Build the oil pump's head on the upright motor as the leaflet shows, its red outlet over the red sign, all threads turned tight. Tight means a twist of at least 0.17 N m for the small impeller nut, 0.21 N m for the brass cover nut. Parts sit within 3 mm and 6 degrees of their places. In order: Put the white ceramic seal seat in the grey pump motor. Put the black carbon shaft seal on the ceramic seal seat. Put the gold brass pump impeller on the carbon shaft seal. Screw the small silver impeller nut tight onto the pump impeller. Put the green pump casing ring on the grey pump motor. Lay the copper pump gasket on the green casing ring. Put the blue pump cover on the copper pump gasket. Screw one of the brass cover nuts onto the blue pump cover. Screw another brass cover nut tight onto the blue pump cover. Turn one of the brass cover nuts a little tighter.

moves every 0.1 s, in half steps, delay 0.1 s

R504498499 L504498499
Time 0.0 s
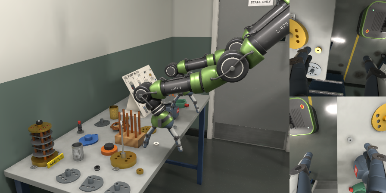C518 R553627593500600500406500535126t500425646i512574647m488574647e613540571 L515627490500600500594500465126t500575645i512426647m488426647e575540467

L503496499500504500500
L499494502500510500500
R503496499 L497490503500518500500
L496488505500526500500
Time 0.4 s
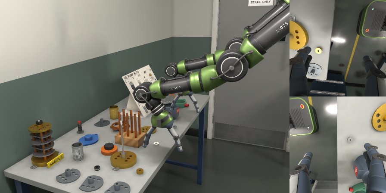C518 R553627593500600500406500535126t500425646i512574647m488574647e613540571 L514627490500600500592500462126t500575645i512426647m488426647e574540468

L494486506500534500500
L493484508500540500500
L491482508500544500500
L491482508499546502500
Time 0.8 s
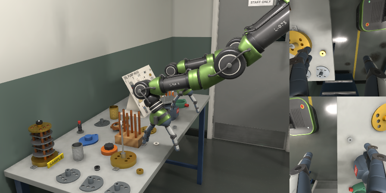C518 R553627593500600500406500535126t500425646i512574647m488574647e613540571 L513624491501600500582500443126t500575645i512426647m488426647e573538470

L492482506499548502500
L497482503500548500500
L500478500500546500500
L502478494500546500500
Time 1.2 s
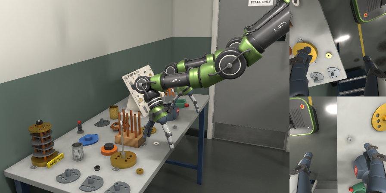C518 R553627593500600500406500535126t500425646i512574647m488574647e613540571 L511622492500600500563500422126t500575645i512426647m488426647e575539472

L506478489500546500500
L509476486499546502500
L515474480499546502500
L519472475500546500500
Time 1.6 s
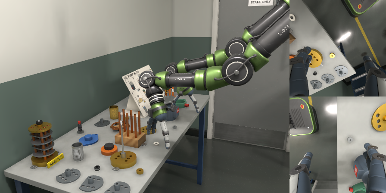C518 R553627593500600500406500535126t500425646i512574647m488574647e613540571 L511618491500600500538500408126t500575645i512426647m488426647e581545471

L524470466500546500500
L528470459498546499500
L535470452497546501500
L538468447499548502500
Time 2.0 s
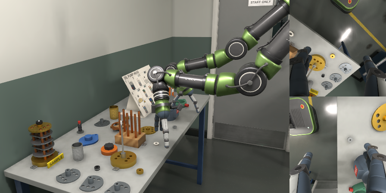C518 R553627593500600500406500535126t500425646i512574647m488574647e613540571 L515613485500600500511500401126t500575645i512426647m488426647e591553466

L541470440500548500500
L541472433500546500500
L537478426498546499500
L535484419498546499500
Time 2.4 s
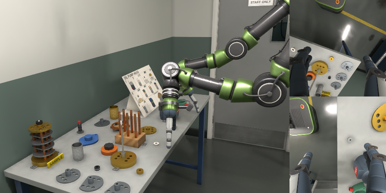C518 R553627593500600500406500535126t500425646i512574647m488574647e613540571 L522608474500600500482500402126t500575645i512426647m488426647e603560459

L527494418500544500500
L519502422500538500500
L513506435500530500500
L508506450497522501500
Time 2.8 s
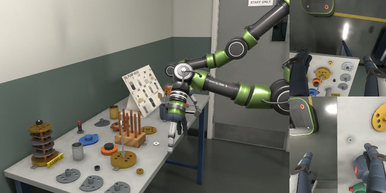C518 R553627593500600500406500535126t500425646i512574647m488574647e612540571 L526607460500600500457500410126t500575645i512426647m488426647e614565452

L506504468499514502500
hold
L504500495500502500500
hold
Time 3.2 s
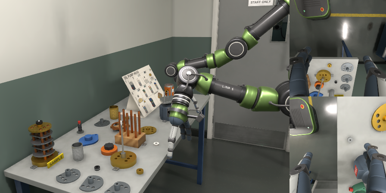C518 R553627593500600500406500535126t500425646i512574647m488574647e612540571 L527608455500600500450500414126t500575645i512426647m488426647e619566449

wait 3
L503498499
hold
hold
L504498499
B502501499
B509505498
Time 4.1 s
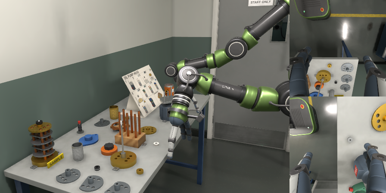C518 R553627593500600500406500535126t500425646i512574647m488574647e612540571 L527608455500600500450500414126t500575645i512426647m488426647e619566449

B518509496
B526514495
B534518493
R495502496 B540521491
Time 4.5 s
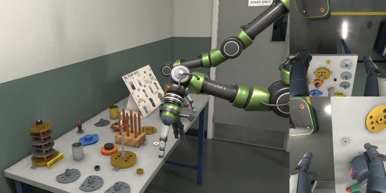C518 R545626594500600500407500536126t500425646i512574647m488574647e605539571 L517607456500600500449500414126t500575645i512426647m488426647e610566449

B545523490
B548524490
B550525489
B549525489
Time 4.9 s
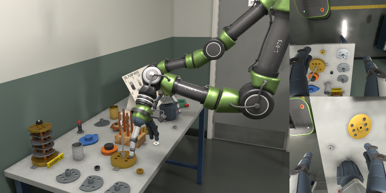C518 R525627595500600500408500539126t500425646i512574647m488574647e586540570 L493608458500600500446500416126t500575645i512426647m488426647e588566448

B548525490
L503498499 B545524490
B541521491
B535518493
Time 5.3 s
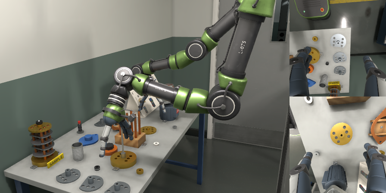C518 R505627597500600500409500542126t500425646i512574647m488574647e565540570 L468608461500600500443500418126t500575645i512426647m488426647e563566448

B528514494
B520510495
B511506497
hold
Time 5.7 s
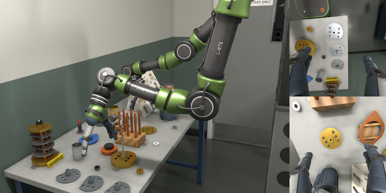C518 R494627598501600500410501543126t500425646i512574647m488574647e553541570 L455608463500600500442500419126t500575645i512426647m488426647e548566448

hold
hold
hold
hold
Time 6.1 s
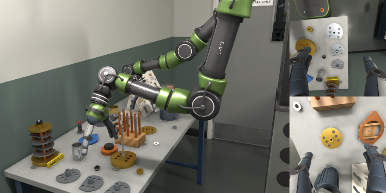C518 R495626598500600500410500543126t500425646i512574647m488574647e552541570 L456607463500600500442500419126t500575645i512426647m488426647e547566448

hold
hold
hold
hold
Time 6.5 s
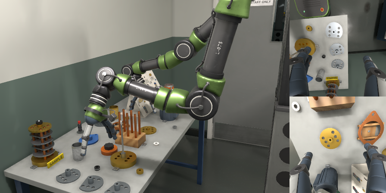C518 R494627598500600500410500543126t500425646i512574647m488574647e551540571 L455608463500600500442500419126t500575645i512426647m488426647e546566449

hold
hold
hold
hold
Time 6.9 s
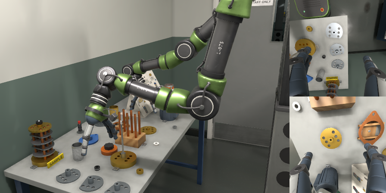C518 R494627598500600500410500543126t500425646i512574647m488574647e552540571 L455607463500600500442500419126t500575645i512426647m488426647e546566448

hold
hold
hold
hold
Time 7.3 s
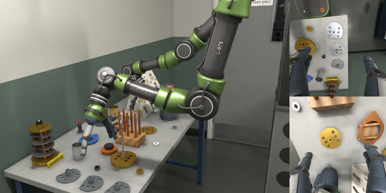C518 R494627598500600500410500543126t500425646i512574647m488574647e551540571 L455608463500600500442500419126t500575645i512426647m488426647e546566449

hold
hold
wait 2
R506500496500494500500t500502500i500498500m500498500
R507502492500488500500t500511500i500489500m500489500
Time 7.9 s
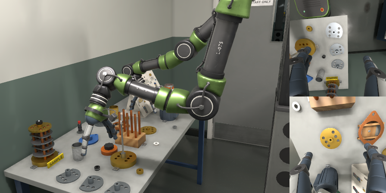C518 R494627598500600500410500543126t500425646i512574647m488574647e551540571 L455608463500600500442500419126t500575645i512426647m488426647e546566449

R509508486500480500500t500512500i500488500m500488500
R510510482500472500500t500511499i500489499m500489499
R511512478500464500500t500510499i500490499m500490499
R512512477500458500500t500511500i500489500m500489500
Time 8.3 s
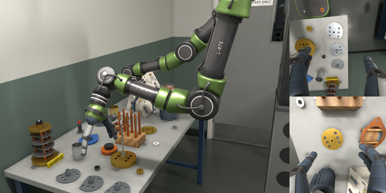C518 R495628596500600500405500531104t500439646i512560647m488560647e552542569 L455608463500600500442500419126t500575645i512426647m488426647e546566449

R513510475500456500500t500512500i500488500m500488500
R514508475500456500500t500512499i500487498m500487498
R514506477500456500500t500512494i500488493m500488493
R515502480500456500500t500513488i500487487m500487487
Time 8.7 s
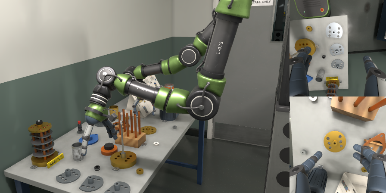C518 R497630592500600500400501504074t500453645i512545645m488545645e555546564 L455608463500600500442500419126t500575645i512426647m488426647e546566449

R514498484502454501500t500513486i500488487m500488487
R514494484502454501500t500511490i500490491m500490491
R515488488500456500500t500506498i500496499m500496499
R513484492500456500500t500501498i500500498m500500498
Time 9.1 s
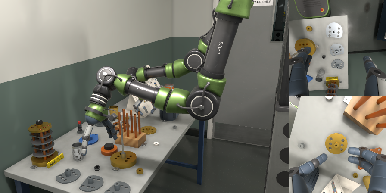C518 R499630589500600500403500476044t500469631i512530632m488530632e561551559 L455608463500600500442500419126t500575645i512426647m488426647e546566449

R514480496500456500500t500502498i500496498m500496498
R514478496500454500500t500511494i500489495m500489495
R513476498500454500500t500502499i500499500m500499500
R515474499500456500500t500498501
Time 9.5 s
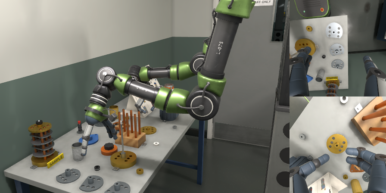C518 R501627588500600500413500451031t500475628i512524629m488524629e567555555 L455608463500600500442500419126t500575645i512426647m488426647e546566449

R515474499500456500500
R515474499500456500500
R514476496500456500500i500501500m500501500
R515478494502456501500
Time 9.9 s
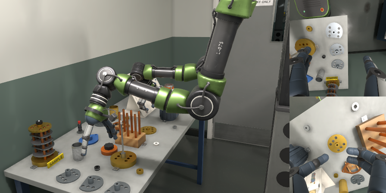C518 R503622588500600500430500429039t500471630i512528631m488528631e573559553 L455608463500600500442500419126t500575645i512426647m488426647e546566449

R513478492502454501500
R515480488500454500500
R516484482500454500500
R516490476500456500500
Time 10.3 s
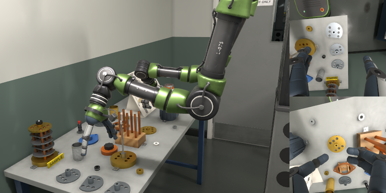C518 R505619586500600500452500412040t500471630i512528631m488528631e580562550 L455608463500600500442500419126t500575645i512426647m488426647e546566449

R516496465499456502500
R518506453499456502500
R518520439500456500500
R516534427500456500500
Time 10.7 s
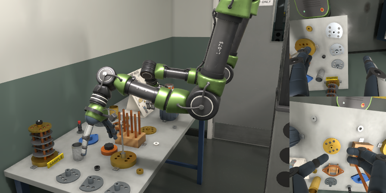C518 R508619579500600500478500402040t500471630i512528631m488528631e588564547 L455608463500600500442500419126t500575645i512426647m488426647e546566449

R514550418500456500500
R512564411499454502500
R510578413499454502500
R507586416499456502500
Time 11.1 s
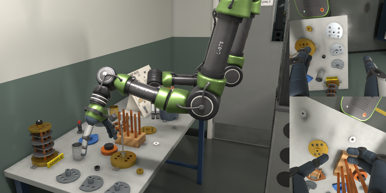C518 R510628565500600500506500400040t500471630i512528631m488528631e596566543 L455608463500600500442500419126t500575645i512426647m488426647e546566449

R502584429498462499500
R500578441498468499500
R499560460499476502500
R501544473499482502500
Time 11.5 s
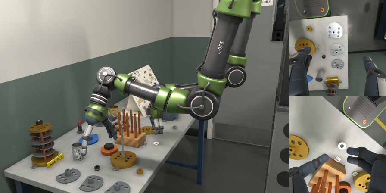C518 R510643553501600500528500404040t500471630i512528631m488528631e599567541 L455608463500600500442500419126t500575645i512426647m488426647e546566449

R501524485
hold
hold
hold
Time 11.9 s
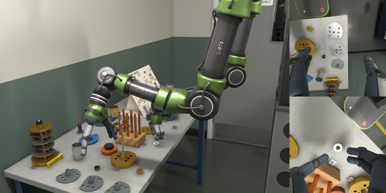C518 R510647550500600500534500406040t500471630i512528631m488528631e598567541 L455608463500600500442500419126t500575645i512426647m488426647e546566449

hold
hold
hold
R504496501
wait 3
R503516499
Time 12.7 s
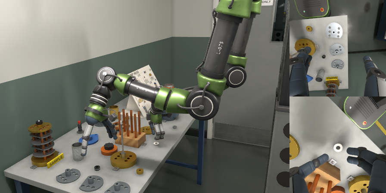C518 R510647550500600500534500406040t500471630i512528631m488528631e599567541 L455608463500600500442500419126t500575645i512426647m488426647e546566449

R504532499
R504546499
R504550499
R502544501
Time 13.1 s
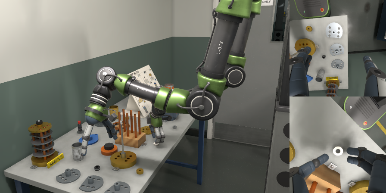C518 R510653550500600500534500406040t500471630i512528631m488528631e597566541 L455608463500600500442500419126t500575645i512426647m488426647e546566449

R502532501
R502516501
hold
R503504499
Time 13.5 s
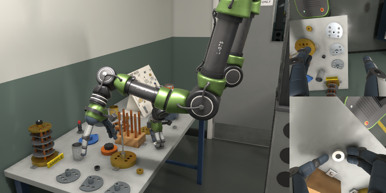C518 R510658550500600500534500406039t500471629i512528631m488528631e595566540 L455608463500600500442500419126t500575645i512426647m488426647e546566449

hold
hold
Rt500503501i500496500m500496500
Rt500504501i500495500m500495500
Ri500495500m500495500
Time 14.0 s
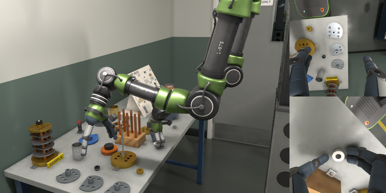C518 R510658550500600501534501406037t500472629i512526631m488526631e594566540 L455608463500600500442500419126t500575645i512426647m488426647e546566449

Rt500504500i500495500m500495500
Rt500504500i500495500m500495500
Rt500504501i500495500m500495500
Rt500504501i500495500m500495500
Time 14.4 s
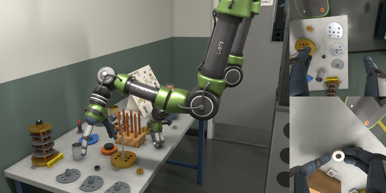C518 R510658550500600501534501406026t500477629i512520631m488520631e594566540 L455608463500600500442500419126t500575645i512426647m488426647e546566449

Rt500504501i500495500m500495500
Rt500499501i500498500m500495500
Rt500501500i500499499m500499499
Rt500503498i500498498m500498498
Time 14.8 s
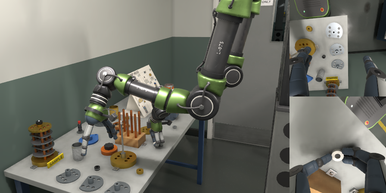C518 R510658550500600501534501406021t500478629i512517631m488516631e594566540 L455608463500600500442500419126t500575645i512426647m488426647e546566449

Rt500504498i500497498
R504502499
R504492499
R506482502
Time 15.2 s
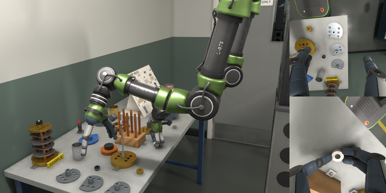C518 R510658550500600500534500406021t500479628i512517630m488517630e594566540 L455608463500600500442500419126t500575645i512426647m488426647e546566449

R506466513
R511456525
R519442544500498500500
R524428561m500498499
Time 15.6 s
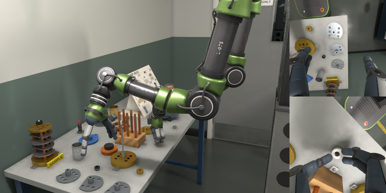C518 R511652553500600500534500406018t500481628i512516630m488516630e598567541 L455608463500600500442500419126t500575645i512426647m488426647e546566449

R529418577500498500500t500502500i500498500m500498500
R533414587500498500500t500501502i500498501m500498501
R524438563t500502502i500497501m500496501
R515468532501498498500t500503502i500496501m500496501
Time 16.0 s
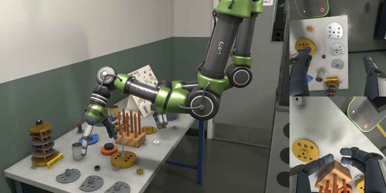C518 R516638566500600499535500406013t500483628i512513630m488514630e606567542 L455608463500600500442500419126t500575645i512426647m488426647e546566449

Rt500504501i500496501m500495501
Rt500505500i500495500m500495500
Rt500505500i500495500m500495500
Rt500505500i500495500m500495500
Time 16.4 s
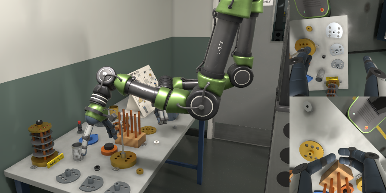C518 R517636568501600500536499407004t500488630i512508631m488508631e608567542 L455608463500600500442500419126t500575645i512426647m488426647e546566449

R501496496t500495500i500508500m500508500
R499488489t500485500i500518500m500518500
R493486477500498500500t500482500i500521500m500521500
R481504454499494502500t500487500
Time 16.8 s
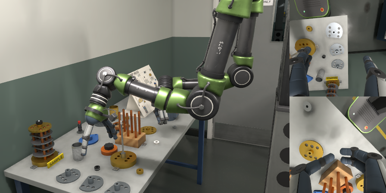C518 R517635567501600500536500407019t500481630i512517631m488517631e608567542 L455607463500600500442500419126t500575645i512426647m488426647e546566449

R474528439499492502500
R475550435500492500500
R478556444500492500500
R487550464
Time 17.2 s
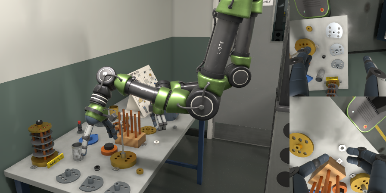C518 R512640557500600500540500408039t500471630i512528631m488528631e605567542 L455608463500600500442500419126t500575645i512426647m488426647e546566449

R494538481
hold
hold
hold
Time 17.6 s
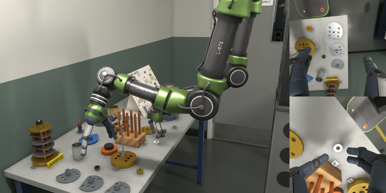C518 R511647554500600500541500409039t500471630i512528631m488528631e601567541 L455608463500600500442500419126t500575645i512426647m488426647e546566449

R503516499
R501532498499498502500
R500546500
R500550500
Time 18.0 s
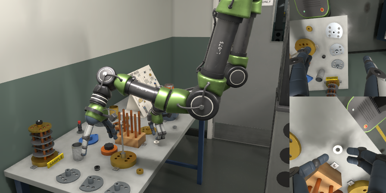C518 R511650554500600500542500409039t500471630i512528631m488528631e600567541 L455608463500600500442500419126t500575645i512426647m488426647e546566449

R502544501
R503532499
R503516499
R502506501
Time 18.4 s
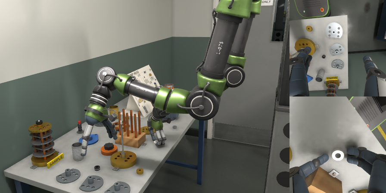C518 R510658554500600500542500409039t500471630i512528631m488528631e597566541 L455608463500600500442500419126t500575645i512426647m488426647e546566449

hold
hold
hold
R504502499500500500500t500505501i500495500m500495500
hold
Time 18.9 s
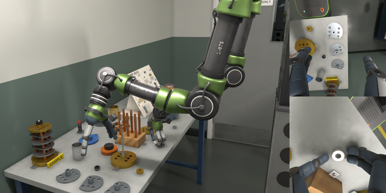C518 R510658554499600500542500409039t500472629i512528631m488528631e597566541 L455608463500600500442500419126t500575645i512426647m488426647e546566449

R504502499i500495500m500495500
Rt500505500i500495500m500495500
Rt500505500i500495500m500495500
Rt500505500i500495500m500495500
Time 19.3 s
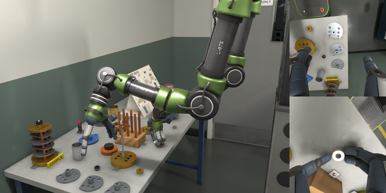C518 R510658554499600500542501409027t500478629i512522631m488521631e597566541 L455608463500600500442500419126t500575645i512426647m488426647e546566449

Rt500505500i500495500m500494500
Rt500499501i500500499m500497500
Rt500501499i500498499m500499499
Rt500504498i500497498m500497498
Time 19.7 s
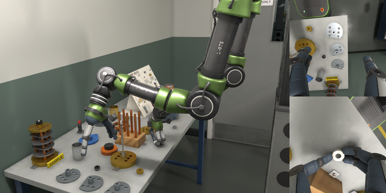C518 R510658554499600500542500409021t500480629i512519631m488518632e597566541 L455608463500600500442500419126t500575645i512426647m488426647e546566449

R502498501
R502488501
R504476508m500497498
R507464517
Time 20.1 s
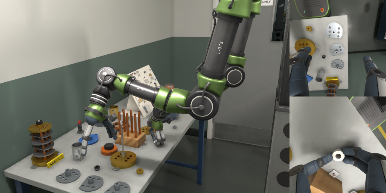C518 R510657554499600500542500409021t500481629i512519631m488518631e597566541 L455608463500600500442500419126t500575645i512426647m488426647e546566449

R512450533
R517434550
R520422566
R524414580
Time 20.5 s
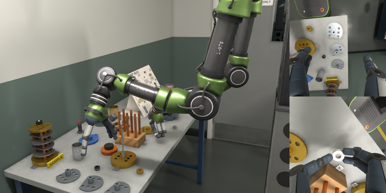C518 R512648560499600500542500409021t500481629i512519631m488518631e602567542 L455608463500600500442500419126t500575645i512426647m488426647e546566449

R525410590
R528412594
R529414598
R531416599501502498500
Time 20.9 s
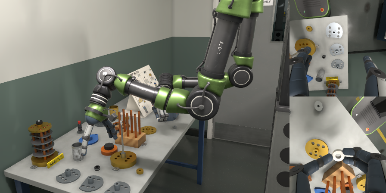C518 R517632576499600499542500409021t500481629i512519631m488518631e608567543 L455608463500600500442500419126t500575645i512426647m488426647e546566449

R530416600
R528416600
R530418600500500500500
R530420600
